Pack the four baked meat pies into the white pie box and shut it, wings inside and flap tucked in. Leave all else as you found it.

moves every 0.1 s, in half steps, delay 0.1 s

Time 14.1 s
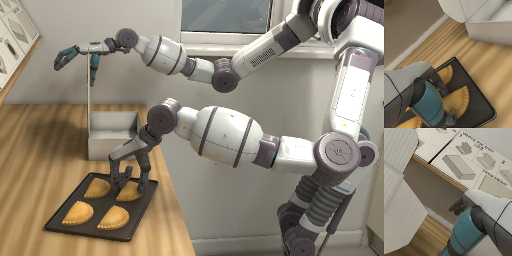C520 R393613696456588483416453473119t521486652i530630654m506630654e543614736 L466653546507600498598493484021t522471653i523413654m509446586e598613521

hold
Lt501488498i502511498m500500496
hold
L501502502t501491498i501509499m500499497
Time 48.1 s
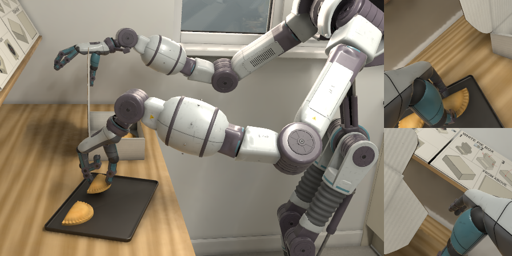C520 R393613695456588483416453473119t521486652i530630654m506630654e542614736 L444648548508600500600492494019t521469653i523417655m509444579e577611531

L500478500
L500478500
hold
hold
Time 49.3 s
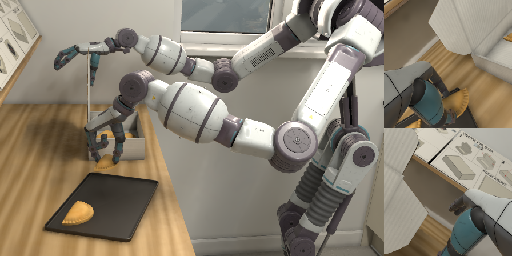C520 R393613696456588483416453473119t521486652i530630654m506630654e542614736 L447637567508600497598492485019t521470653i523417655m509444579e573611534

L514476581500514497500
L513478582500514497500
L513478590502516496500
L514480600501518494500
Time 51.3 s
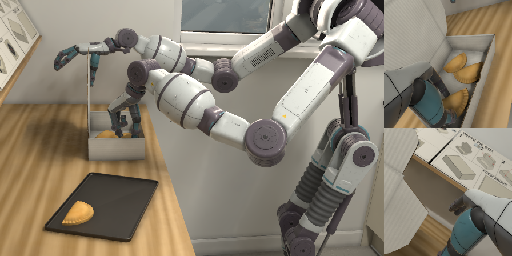C520 R393613695456588483416453473119t521486652i530630654m506630654e542614736 L454647619515599493589483457019t521470653i523417655m509444579e562619555

L500536500
L500526500
L500514500t502494499
hold
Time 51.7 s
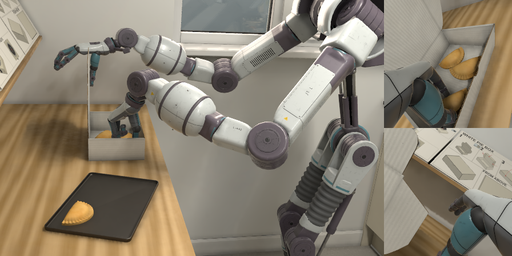C520 R393613695456588483416453473119t521486652i530630654m506630654e542614736 L454653619515599493588483457019t522470653i523417655m509444579e564620556

hold
Lt501491499i501507499
Lt501493499i501506499
Lt500498500i500502500
Lt500501500i500500499
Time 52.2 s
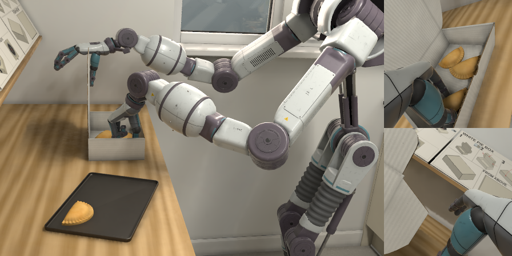C520 R393613695456588483416453473119t521486652i530630654m506630654e543614736 L454653619515599493589483457018t523469654i523417655m509444579e564620556

Li500499500
Lt500503500i500498500
Li500498500
Lt500504500i499496500
Lt500506500i499493500m500501504
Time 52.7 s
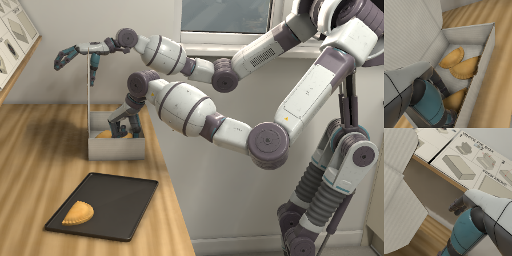C520 R393613695456588483416453473119t521486652i530630654m506630654e543614736 L454652619515599493589484457022t523472654i523415654m509444579e564620556

Lt499509500i499490500m500502508
Lt499510500i499489500m500502509
Lt499511500i499489500m499500508
Li500491500m499499506
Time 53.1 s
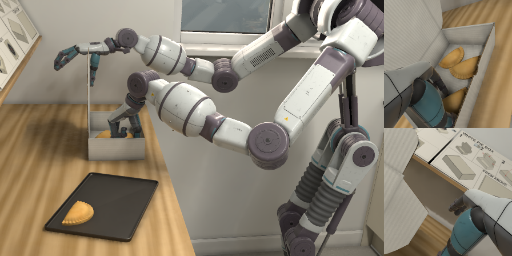C520 R393613695456588483416453473119t521486652i530630654m506630654e542614736 L454652619515599493589484457036t521482654i521404655m509447587e564620556

Li500493500
Li500494500
Li500495500m500500501
hold
hold
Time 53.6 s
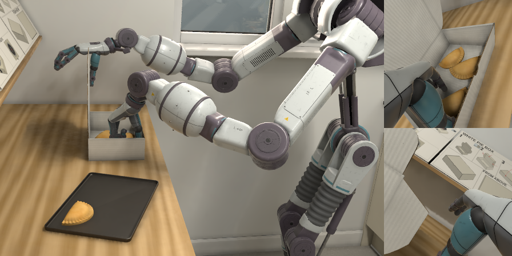C520 R393613695456588483416453473119t521486652i530630654m506630654e543614736 L454652619515599493589484457047t521488654i521396654m508446593e564620556

hold
L500498500
L500472500
L500438500i500499500
L496406495i500502500
L497400484500498500500i500503500
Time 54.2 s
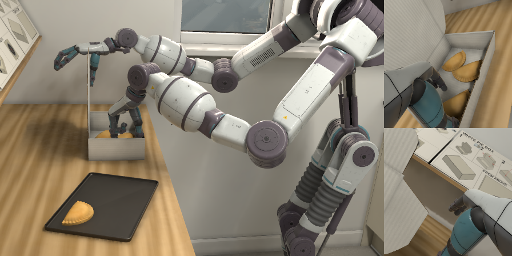C520 R393613695456588483416453473119t521486652i530630654m506630654e542614736 L454641619514599493589484457048t521488654i521394655m508446593e561617554

L497428448500494500500
L495462411500492500500
L493490387500490500500
L492498385501490502500
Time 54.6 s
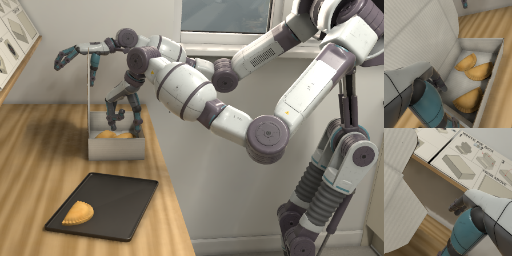C520 R393613696456588483416453473119t521486652i530630654m506630654e543614736 L453631604514599494591485461046t521488654i521396655m508446593e562613546

L490504392500490503500
L490506402500490503500
L491510407500490503500
L490512408500490503500
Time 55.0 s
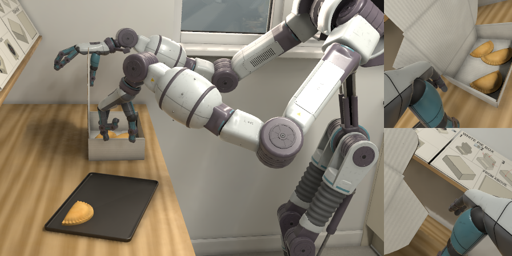C520 R393613696456588483416453473119t521486652i530630654m506630654e543614736 L451632583513599495594486468046t521488654i521396655m508446593e568611537

L486514400500490503500
L484518392500490503500
L485522389501490502500
L483522390501490502500
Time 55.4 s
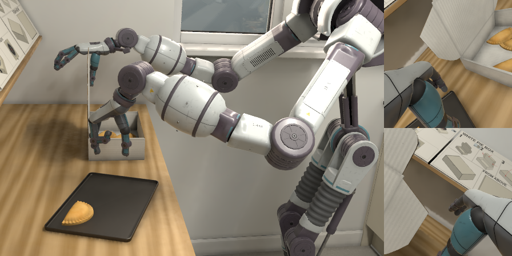C520 R393613695456588483416453473119t521486652i530630654m506630654e543614736 L448636561512599496596488474046t521488654i521396655m508446593e573608531

L480520390500490503500
L480522390498490504500
L480522390500490503500
L479522391501488504500
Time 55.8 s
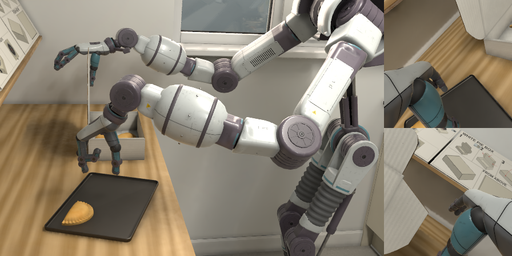C520 R393613696456588483416453473119t521486652i530630654m506630654e543614736 L444640539510599498598489481046t521488654i521396655m508446593e574605527

L476520391501488504500
L477520395500490503500
L479514411500492503500
L486512435
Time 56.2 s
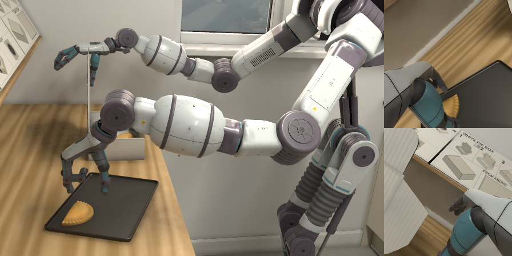C520 R393613695456588483416453473119t521486652i530630654m506630654e542614736 L440644518509600500599491488046t521488654i521396655m508446593e571601526

L491506464497496503500
L497502487
hold
hold
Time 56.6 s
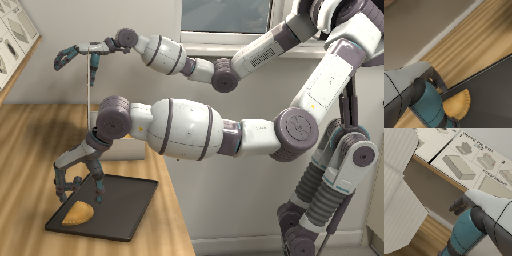C520 R393613695456588483416453473119t521486652i530630654m506630654e543614736 L439645513508600499599492490046t521488654i521396655m508446593e570600526

L500522500
L499542498
L498546501
L498528501
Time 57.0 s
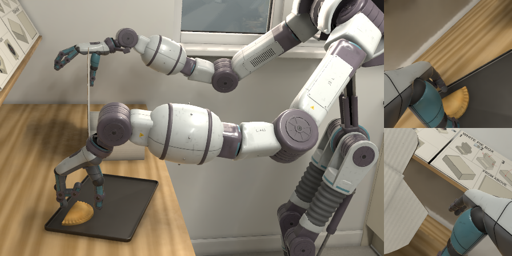C520 R393613695456588483416453473119t521486652i530630654m506630654e543614736 L439651513508600499599492490046t521488654i521396655m508446593e570602527

L498514501
hold
hold
hold
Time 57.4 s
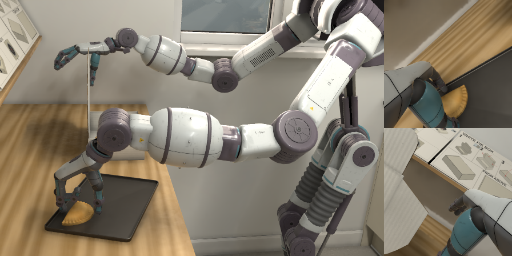C520 R393613696456588483416453473119t521486652i530630654m506630654e543614736 L439653513508600499599492490046t521488654i521396654m508446593e571602528

Li500502500
Lt500496499i500506500
Lt500493499i500509500
Lt500490500i501512500
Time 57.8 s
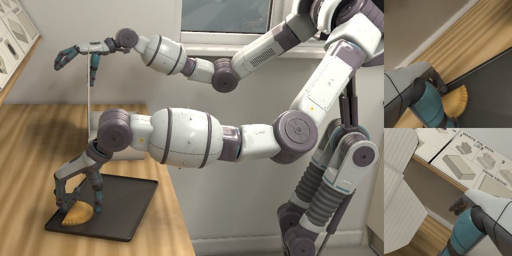C520 R393613696456588483416453473119t521486652i530630654m506630654e543614736 L438653513507600499599493490041t521484653i521401654m508446593e571602528

Lt500489500i501512500
Lt500490500i501511500
Lt501500500i500501500
Lt500499500i500503500m500500499
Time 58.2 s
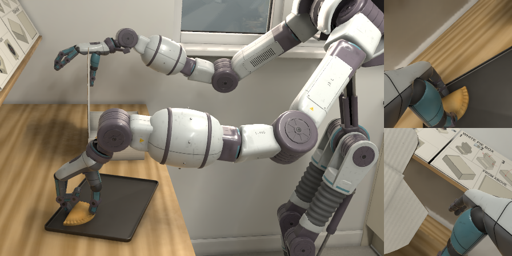C520 R393613696456588483416453473119t521486652i530630654m506630654e543614736 L438653513507600499599492490026t521475653i522411655m508446593e571602528

Lt501494499i501508499m500500496
Lt501488498i502513498
Lm500500496
Lt501487498i502512498m500500496
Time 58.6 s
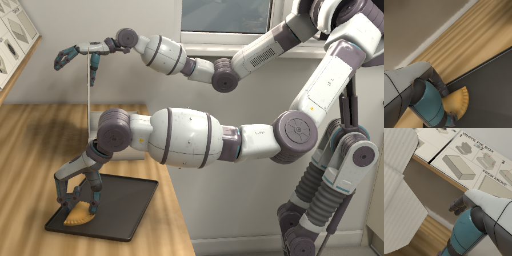C520 R393613695456588483416453473119t521486652i530630654m506630654e543614736 L438653513508600499599492490024t522474653i523413654m508446588e571602528

Lm500500496
Lt501487498i501511498m500500496
Lm500500496
hold
